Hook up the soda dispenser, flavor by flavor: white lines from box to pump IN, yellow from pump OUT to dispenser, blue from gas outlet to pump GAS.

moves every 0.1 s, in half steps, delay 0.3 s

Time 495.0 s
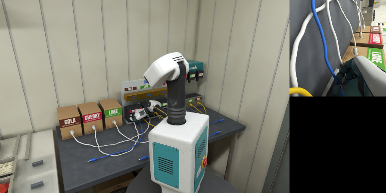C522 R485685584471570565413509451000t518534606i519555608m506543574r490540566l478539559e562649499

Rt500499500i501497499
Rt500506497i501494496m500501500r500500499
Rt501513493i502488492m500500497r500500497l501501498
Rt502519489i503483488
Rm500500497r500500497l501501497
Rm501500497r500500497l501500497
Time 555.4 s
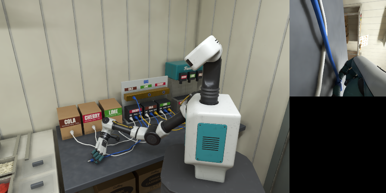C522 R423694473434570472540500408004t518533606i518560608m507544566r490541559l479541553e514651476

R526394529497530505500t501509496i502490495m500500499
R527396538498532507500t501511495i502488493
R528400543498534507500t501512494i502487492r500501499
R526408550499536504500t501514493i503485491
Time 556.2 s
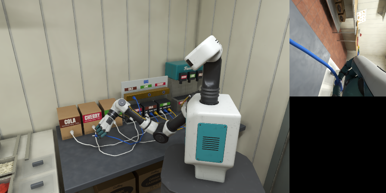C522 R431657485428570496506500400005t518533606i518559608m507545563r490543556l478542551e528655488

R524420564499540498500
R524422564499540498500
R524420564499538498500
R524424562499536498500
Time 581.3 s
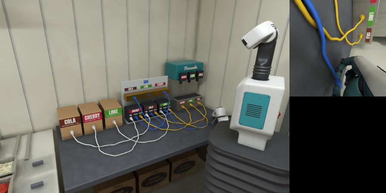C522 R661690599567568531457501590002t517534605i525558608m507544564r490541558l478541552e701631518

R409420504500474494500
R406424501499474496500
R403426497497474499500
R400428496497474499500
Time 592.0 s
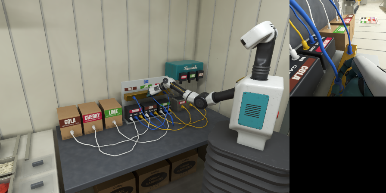C522 R511643614465565567412500453004t521534606i520559608m507545562r490543556l478542551e598622534

hold
Rt500509496i501490495
Rt500501500i500499500
Rt500498501i500502500
Rt500496500i500504500
Rt499494499i500507499m500499502r500499502l500499501
Rt497494500i499506499m500498507r500498503l500498504
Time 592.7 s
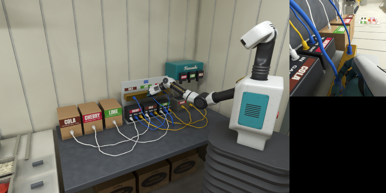C522 R511643613464565567412500453004t521533606i519559609m507545562r490543556l478542551e598622534

Rt497497500m500499508r500498507l501498506
Rt497500501i498501500m500499507r500500505l500500504
Ri499499500m499500505r500499503l500500502
Rt499502500m499500504r500500502l500500502
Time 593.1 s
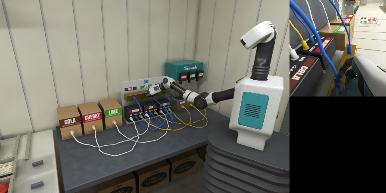C522 R511643614465565567412500453014t520527606i519566608m507543566r490542558l478540553e598622534

R501496497t500501500r500500502
Rr500500502
Rr500500502l501500502
hold
Rr500499501
Rr500499501l500499501
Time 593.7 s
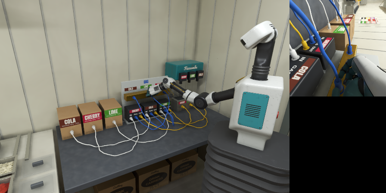C522 R511643614465565567412500453012t518528606i517566608m506543574r490541565l478540558e598622534

R501494496
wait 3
R507496487
R510494478
R514496470
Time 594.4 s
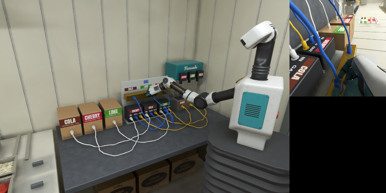C522 R511643613465565567412500453012t518528606i517566608m506543574r490540566l478539560e598622534

R516494470
R512496477
hold
hold
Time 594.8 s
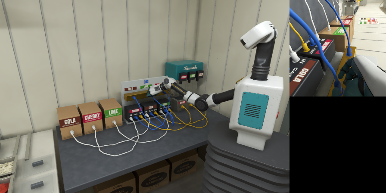C522 R513643610465565567412500453012t518528606i517566608m506543574r490540566l478539560e600626532

hold
hold
R501496496t500505500i501495500
hold
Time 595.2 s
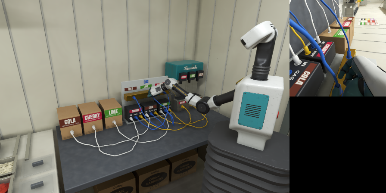C522 R514643608465565567412500453012t518528606i517566608m506543574r490540566l478539560e601628531

Ri501495500
Ri500495500
Rt500501500i500495500
Rt500501500i500495500
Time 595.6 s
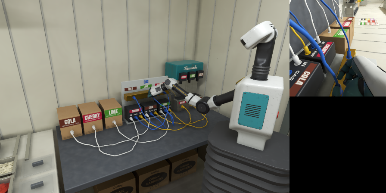C522 R514643608465565567412500453006t518532607i518562608m506543574r490540566l478539560e601629531

R501496497t500503500i501495500
Rt500503500i501495500
Rt500504500i501495500
Ri501495499
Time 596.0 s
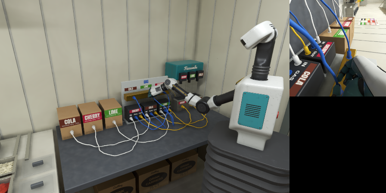C522 R514643608465565567412500453002t518534607i518557608m506543574r490540566l478539560e601629531

Rt500504499i501494498
Rt500500499i500498499
Rt500507496i501492495m500500499r500500498l501501499
Rt501514491i502486490m501500497r500500497l501500497
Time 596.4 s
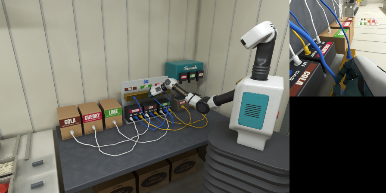C522 R514643608465565567412500453000t518536607i520553609m506543574r490540566l478539560e601629531

Rt502519489i503483487
Rm500500497r500500497l501500497
Rm500500497r500500497l501500497
Rm500500497
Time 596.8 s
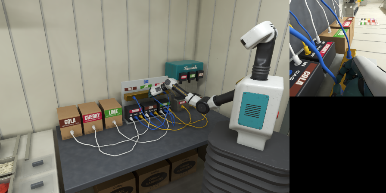C522 R514643608465565567412500453000t518536606i520552608m506543572r490540564l479539558e601629531

Rm500500497r500500497l500500498
Rm500500497l500500498
Rm500500497r500501497l500500498
R496496501m500500497l500501498
R494494508m500500497r500501498
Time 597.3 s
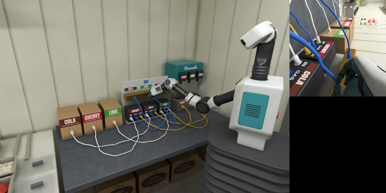C522 R514643608465565567412500453000t518536607i519552608m507544568r490540560l479539554e601629531

R493494511m500501498r500501498l500501499
R492494515l500501499
R493494517m500501499r500501499
R493494517t502517490r499502499l500501499
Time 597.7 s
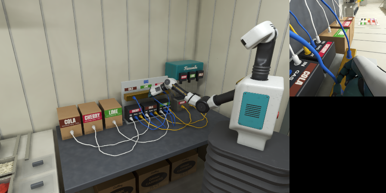C522 R514643609465565567412500453000t518536606i519552608m507544564r490541557l479540552e601628531

R493494517
hold
Ri503484489
hold
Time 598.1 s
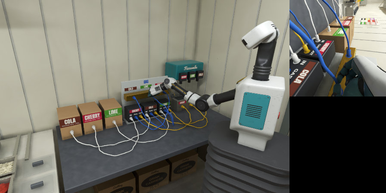C522 R513642610465565567412500453000t518536606i519552607m507545563r490542556l478541551e600625532

hold
R500496500
R503496495
R503496495t501512494i502491493m500500503r500499502l500499501
Rt500501499i500504498m500499506r500498506l501498505
Rt499493501i498513500m500498507l501498507
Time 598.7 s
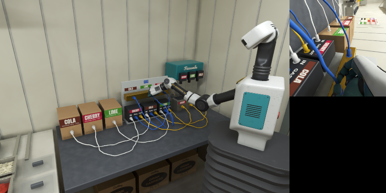C522 R513642610465565567412500453000t518536606i520552607m507545563r490543556l478542551e600625532

Rt499491503i498514501m500499508r500499508l501499506
Rt499490503i498512501
Rt500496500i500504500m500501504r500499503l500500502
Rr500500501
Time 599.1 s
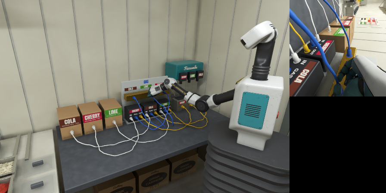C522 R513642610465565567412500453003t518534606i518559607m507543569r490541561l479539556e600626532

R503492495t500501499r500500501l500500501
R505480488i500499500
R510462478
R514444458
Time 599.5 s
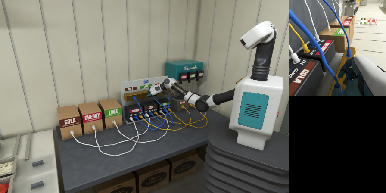C522 R513642610465565567412500453013t517527607i518567607m507544574r490540566l478539559e600626532

R517432440
R518436423
R518442412
R518448406
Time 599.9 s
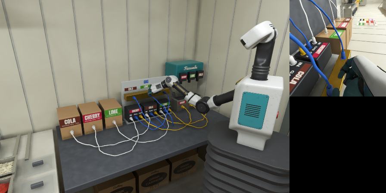C522 R515635605464565567412500453013t517528607i518566607m507544574r490540566l478539559e601628530

R516446407
R515448409
R515452415
R510462434
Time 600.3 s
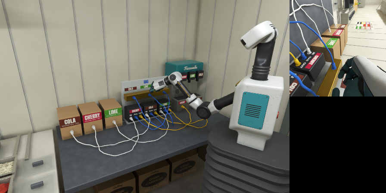C522 R519624588464565567412500453013t517528607i518566607m507544574r490540566l478539559e600634523

R508472451
R504484472
hold
hold
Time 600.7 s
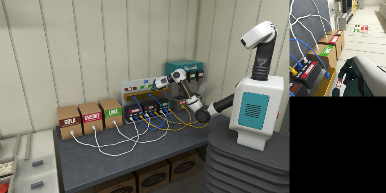C522 R521616574464565567412500453013t517528607i518566607m507544574r490540566l478539559e595637513

hold
hold
hold
hold
